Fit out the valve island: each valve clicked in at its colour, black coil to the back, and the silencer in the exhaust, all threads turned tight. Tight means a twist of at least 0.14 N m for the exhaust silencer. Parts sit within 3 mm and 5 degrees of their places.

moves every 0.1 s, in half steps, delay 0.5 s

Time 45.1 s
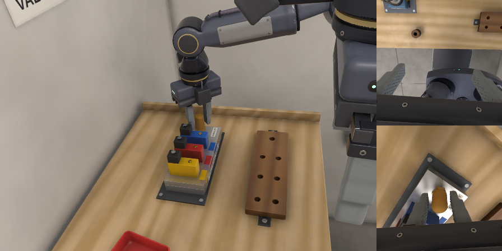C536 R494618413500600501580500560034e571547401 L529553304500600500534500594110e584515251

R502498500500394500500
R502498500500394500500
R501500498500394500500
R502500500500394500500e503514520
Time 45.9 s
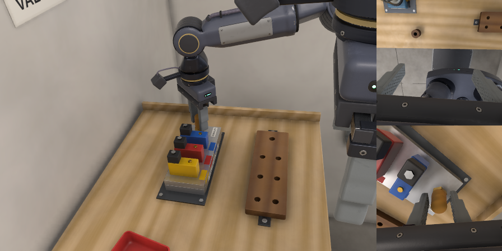C536 R494618413500600500437500577034e571550407 L529553304500600500534500594110e584515251

R502498501500396500500
R502500500500394500500
R501500498500392500500
R504498499500420500500
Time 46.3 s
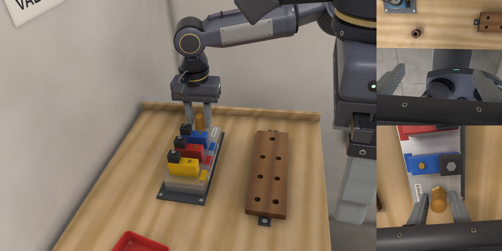C536 R494618413500600500400500506034e572552410 L529553304500600500534500594110e584514251

R504498499500462500500
hold
hold
R500498500500502500466
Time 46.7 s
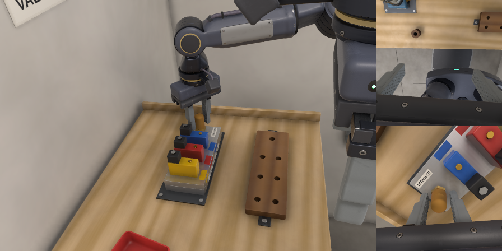C536 R494619413500600500427501432034e572554412 L529553304500600500534500594110e584514251

hold
R502498500
hold
hold
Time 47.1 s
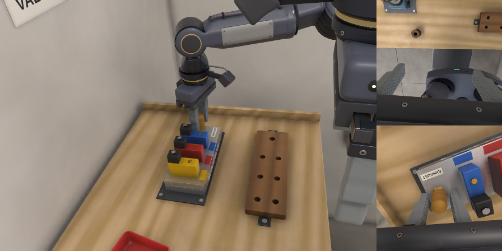C536 R494619413500600501448501415034e572554413 L529553304500600500534500594110e584514251

hold
R502498500498506500500
R502498500500544500500
R502498500500586502500
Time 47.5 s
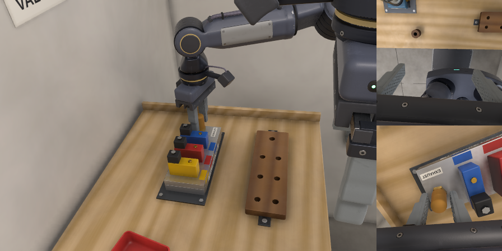C536 R494619413500600500447501415031e572555413 L529553304500600500534500594110e584514251

R502498500500602502500
R501498498500606500500e499498494
R501498498500606500500
R501498498500608500500
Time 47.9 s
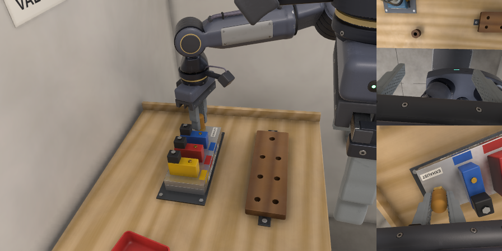C536 R494619413501600500441500419023e572554412 L529553304500600500534500594110e584514251

R501498498500606500500
R501498498500608500500
R501498498500608500500
R501498498500606500500
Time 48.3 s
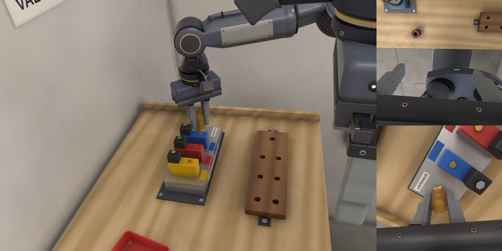C536 R494619413500600500402500482023e572553411 L529553304500600500534500594110e584514251

R502498500502606500500
R500498500502608500500
R500498500500606500500
R500498500500608502500
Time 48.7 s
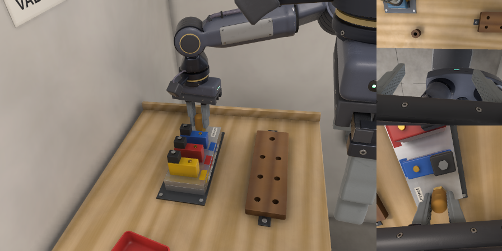C536 R494619413500600500414500551023e572551409 L529553304500600500534500594110e584514251

R500498500502608501500
R500498500502608500500e495498489
R500498500502606500500
R500498500502606500500
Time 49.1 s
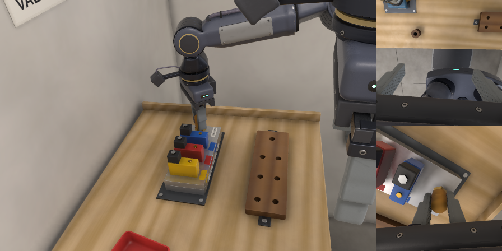C536 R494619413501600500488500599023e571548405 L530553304500600500534500594110e584514251

R500498500502608500500
R500498500502606500500
R502498500502608500500
R502498500502606500500
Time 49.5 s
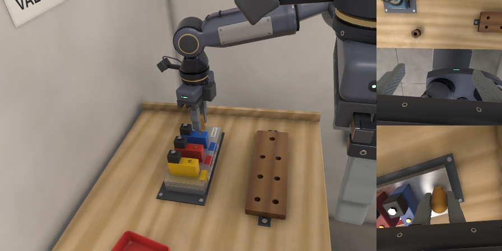C536 R494619413500600500556500583023e571547403 L529553304500600500534500594110e584514251

R502498500502606500500
R502498500502606500500
R502498500500608500500
R502498500500608500500
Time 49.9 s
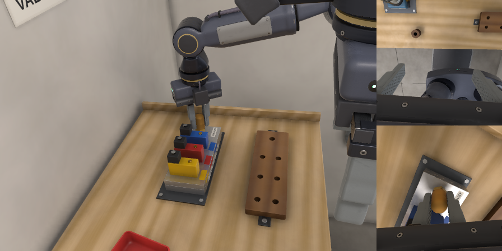C536 R494619413500600500599500516023e570546399 L529553304500600500534500594110e584514251

R502498500500606500500
R502498500500598500500
R502498500500562500500
R502498500500522500500
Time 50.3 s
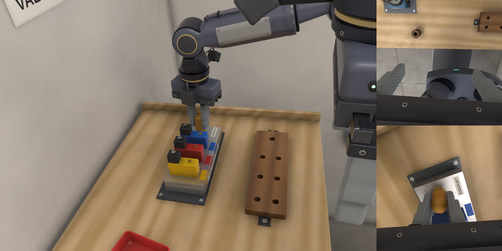C536 R494619413500600500573500432023e569544394 L529553304500600500534500594110e584514251

hold
hold
R502498500500500500511
hold
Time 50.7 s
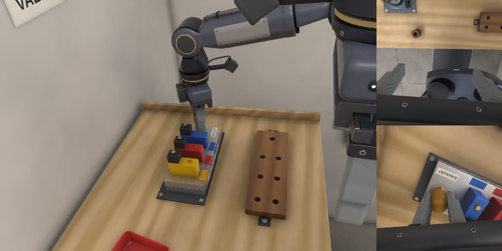C536 R494619413500600500514500401023e568544391 L529553304500600500534500594110e584514251

hold
hold
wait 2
R502500500500476500500
R502498500500432500500e504506518
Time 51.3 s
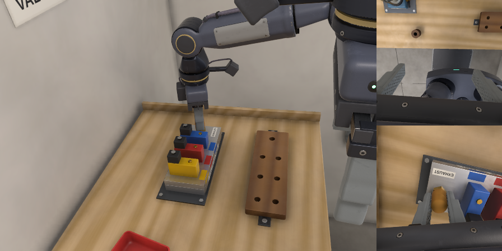C536 R494619413500600500504500400023e568544390 L529553304500600500534500594110e584514251

R502498500500404500500
R502498501500392500500
R502498500500394500500
R502498500500394500500
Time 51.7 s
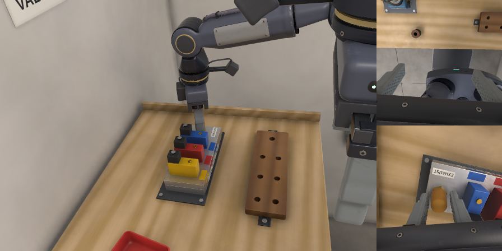C536 R494619413500600500506500400034e568544390 L529553304500600500534500594110e584514251

R504500499500394500500
R504500499500394500500
R502498500500394500500
R502498500500396500500
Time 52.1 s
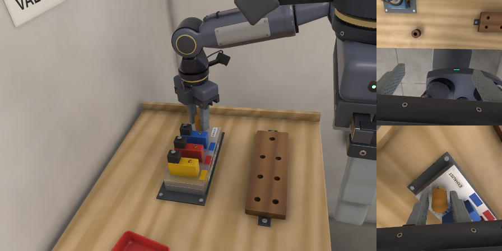C536 R494619413500600500578500437034e569545395 L529553304500600500534500594110e584515251

R502498500500392500500
R502498500500392500500
R502498500500394500500
R502500500500394498500
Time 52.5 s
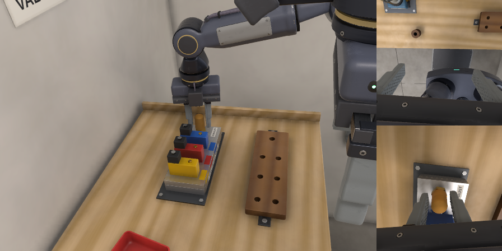C536 R494619413500600501599500512034e570546398 L529553304500600500534500594110e584515251

R502500500500394498500e501516520
R502498500500394500500
R502498500500394500500
R502498500500396500500
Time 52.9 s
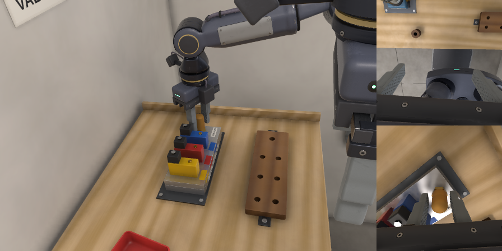C536 R494619413500600500567500574034e571546401 L529553304500600500534500594110e584515251

R502498500500394500500
R502498500500392500500
R502500500500394500500
R502498500500394500500
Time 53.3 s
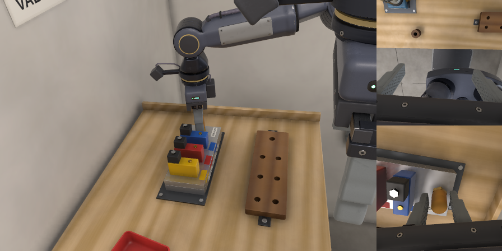C536 R494619413500600500482500598034e571549406 L529553304500600500534500594110e584514251

R502498500500392500500
R502498500500394500500
R502500500500392500500
R502500500500394500500
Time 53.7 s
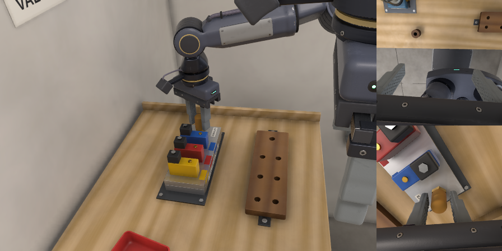C536 R494619413500600500422500563034e572550408 L529553304500600500534500594110e584514251

R502498500500396500500e500516516
R501498498500394500500
R504500499500416500500
R504498499500462500500
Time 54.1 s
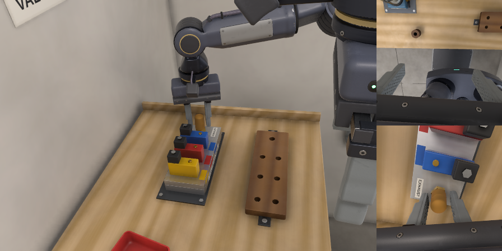C536 R494619413500600500401500486034e572552410 L529553304500600500534500594110e584514251

hold
R500498500500500500500
hold
hold
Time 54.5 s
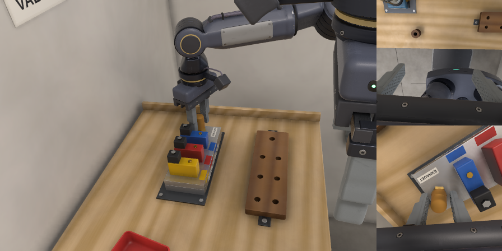C536 R494619413500600500444501417034e572555413 L529553304500600500534500594110e584514251

R502498500500500500466
hold
hold
hold
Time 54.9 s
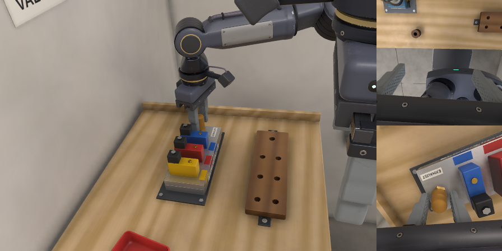C536 R494619413501600500447501415034e572555413 L529553304500600500534500594110e584514251

hold
hold
R503498497500524502500
R503498497500568502500
R503498497498596500500
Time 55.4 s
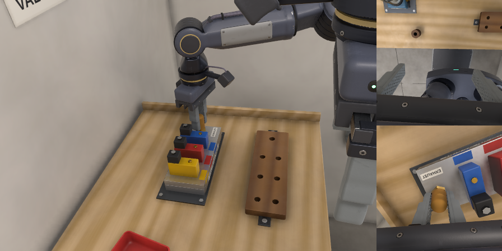C536 R494619413501600500447501415023e572555413 L529553304500600500534500594110e584514251

R501498498498606500500
R501498498500606500500
R501498498500606500500
R501498498500604502500
R501498498500606502500
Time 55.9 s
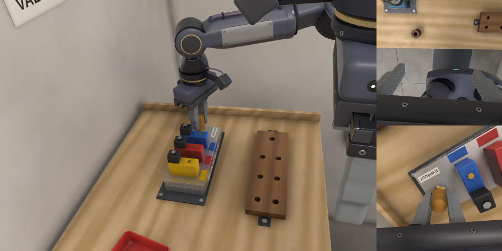C536 R494619413500600501422500437023e572554412 L529553304500600500534500594110e584514251

R501498498500606500500e498498492
R501498498500606502500
R500498498500606502500
R500498498500606500500
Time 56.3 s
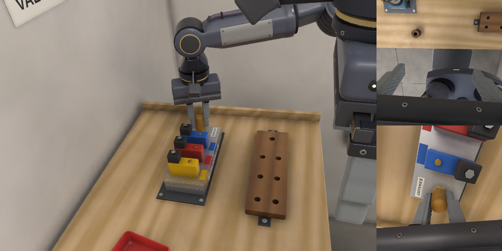C536 R494619413501600500401500513023e572551409 L530553304500600500534500594110e584514251

R500500498500606502500
R500500498500606502500
R500500498500606500500
R500500500500606500500
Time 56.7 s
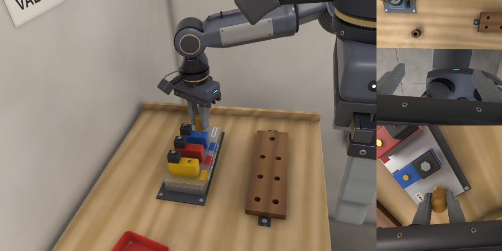C536 R494619413500600500433500575023e572550408 L529553304500600500534500594110e584514251

R500500500502608501500
R500500500502608501500
R500500500502608500500
R500500500500606500500
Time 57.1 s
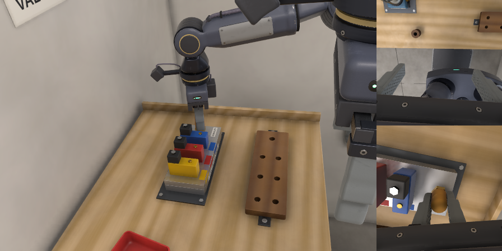C536 R494619413500600500518500598023e571548404 L529553304500600500534500594110e584514251

R500500500502606500500e495500489
R500500500502606500500
R500500502500608500500
R502500501500606500500
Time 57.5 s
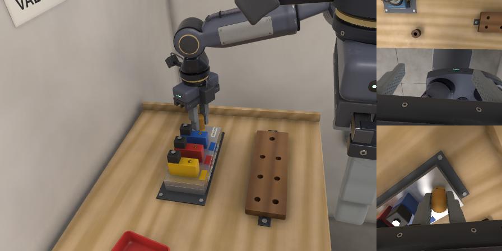C536 R494619413500600500584500554023e570546400 L529553304500600500534500594110e584514251

R502500501500604500500
R502500501500604500500
R502500500500608500500
R502500500500610500500
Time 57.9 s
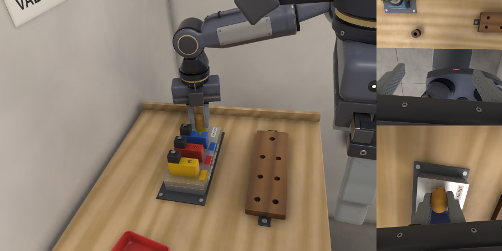C536 R494619413500600500597500476023e569545397 L529553304500600500534500594110e584514251

R502500500500582500500
R502500500500540500500
hold
hold
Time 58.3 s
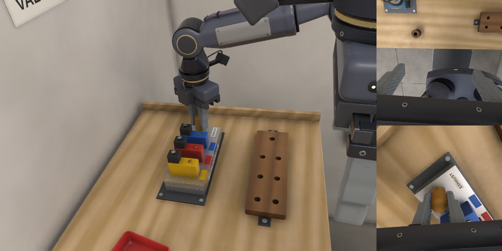C536 R494619413500600500550500413023e568544393 L529553304500600500534500594110e584514251

R504500499500500500511
hold
hold
hold
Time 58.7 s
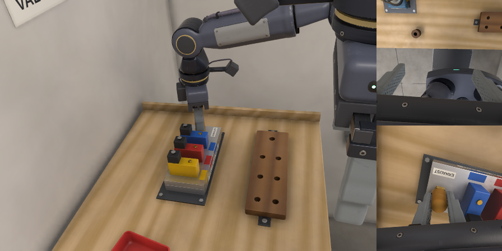C536 R494619413500600500504500400023e568544391 L529553304500600500534500594110e584514251

R502498500
hold
R502498500500492500500
R502498500500454500500
R502498501500414500500
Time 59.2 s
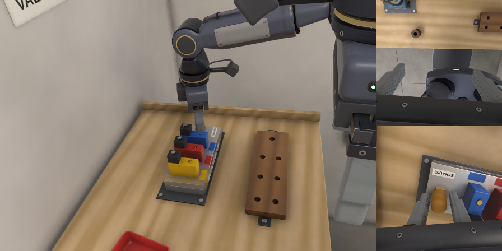C536 R494619413500600500504500400034e568544391 L529553304500600500534500594110e584514251

R502498501500396500500
R502498500500392500500
R502498500500392500500
R502498500500394500500
R502498500500394500500
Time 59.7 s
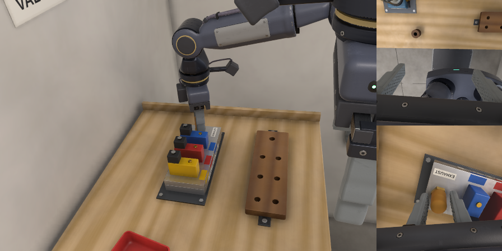C536 R494619413500600500518500402034e568544392 L529553304500600500534500594110e584514251

R502498500500394500500e503510522
R502500500500396500500
R502500500500396500500
R502498500500392500500
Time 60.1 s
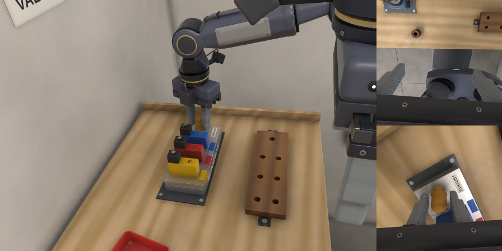C536 R494619413500600500583500445034e569545395 L529553304500600500534500594110e584514251

R502498500500394500500
R502498500500394500500
R502500500500394500500
R502500500500394500500
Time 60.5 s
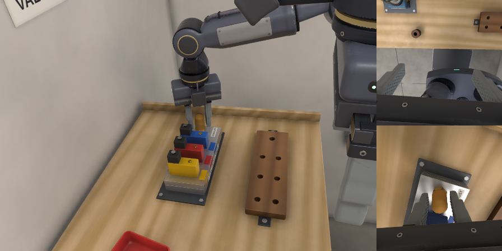C536 R494619413500600500595500532034e570546400 L529553304500600500534500594110e584514251

R504498499500396498500
R504498499500392500500
R502500500500392500500
R502498500500394500500
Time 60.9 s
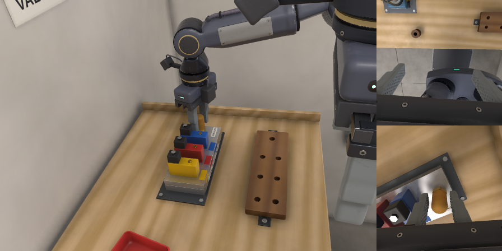C536 R494619413500600500541500591034e571548404 L529553304500600500534500594110e584514251

R502498500500396500500e500514518
R502498500500392500500
R502498500500394500500
R502498500500394500500
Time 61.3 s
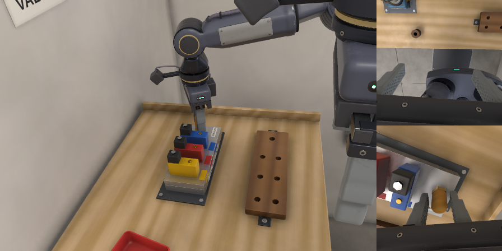C536 R494619413500600500462500593034e571549406 L529553304500600500534500594110e584514251

R502498500500392500500
R502500500500394500500
R502500500500396502500
R502498500500394500500
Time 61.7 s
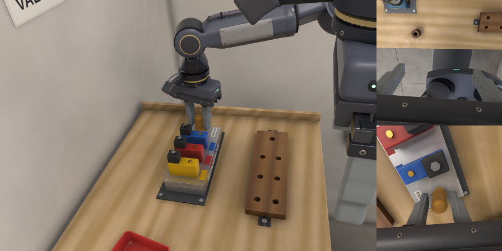C536 R494619413501600500407501537034e572552410 L529553304500600500534500594110e584514251

R502498500500402500500
R501500498498438500500
R502498500
hold
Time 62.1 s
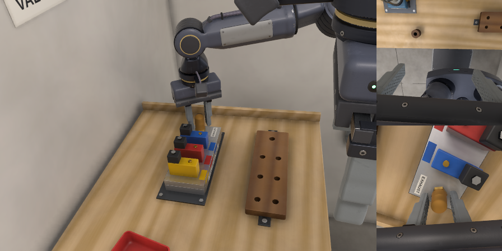C536 R494619413501600500409501458034e572553412 L529553304500600500534500594110e584514251

hold
R502498500502500500466
hold
hold
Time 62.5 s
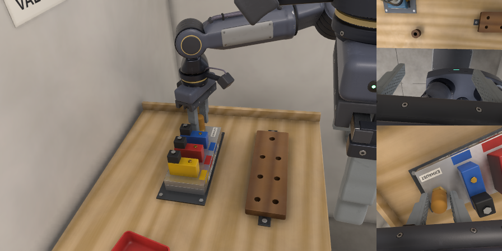C536 R494619413500600500447500415034e572555413 L529553304500600500534500594110e584514251

hold
hold
hold
R502498500498508500500
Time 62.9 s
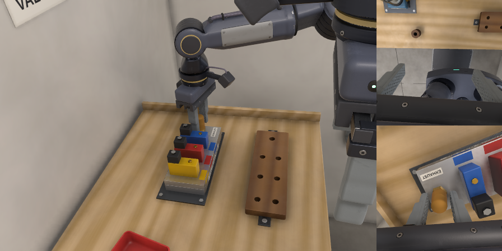C536 R494619413501600500447501415034e572555413 L529553304500600500534500594110e584514251

R502498500500544500500
R502498500500584502500e499498496
R502498500500604502500
R501498498500608500500
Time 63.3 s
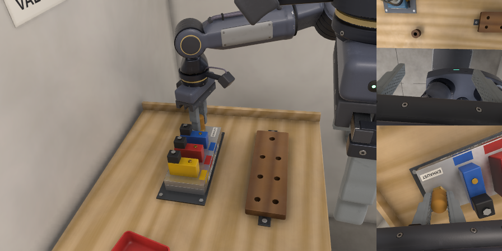C536 R494619413501600501447501415023e572555413 L529553304500600500534500594110e584514251

R501498498500608500500
R501498498500606500500
R501498498500606500500
R501498498500608500500
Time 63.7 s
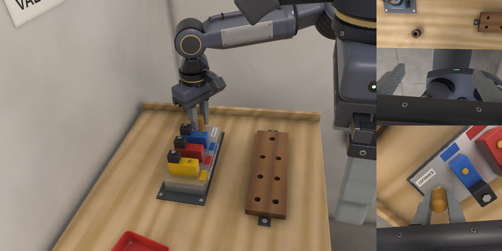C536 R494619413500600500412500453023e572554412 L529553304500600500534500594110e584515251

R501498498500606500500
R501498498500606500500
R501498498502608500500e496496491
R500498500502608500500
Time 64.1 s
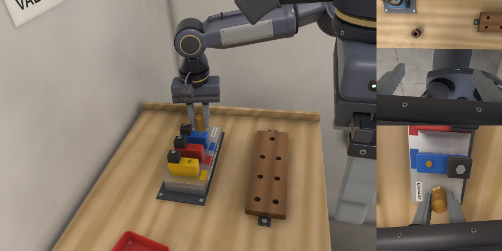C536 R494619413500600500406500533023e572552409 L529553304500600500534500594110e584515251

R500498500500606502500
R500498500500608502500
R500498500500608500500
R500498500500608500500
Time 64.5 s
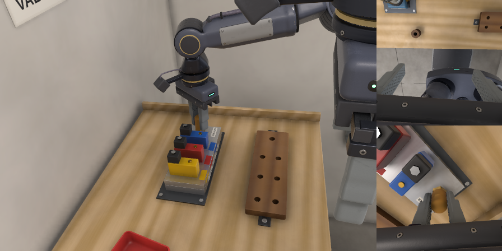C536 R494619413500600500450500586023e572550407 L529553304500600500534500594110e584515251

R500498500502608501500
R500498500502606501500
R500498500502606500500
R500498500500606500500
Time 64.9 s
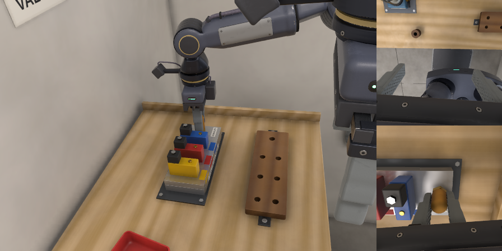C536 R494619413500600500528500596023e571548405 L529553304500600500534500594110e584514251

R500498500500606500500
R502500500502608500500
R502500500502608500500
R502500500500604500500e495502489
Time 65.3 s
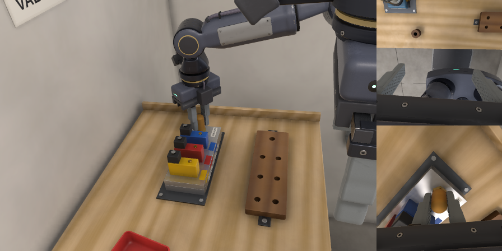C536 R494619413500600500593500536023e570546400 L529553304500600500534500594110e584514251

R502500500500606500500
R502500500500606500500
R502500500500608500500
R502500500500598500500
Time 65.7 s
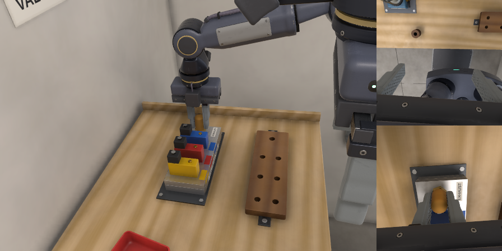C536 R494619413500600500594500466023e569545397 L529553304500600500534500594110e584514251

R502500500500562500500
R504500499500526500500
hold
hold
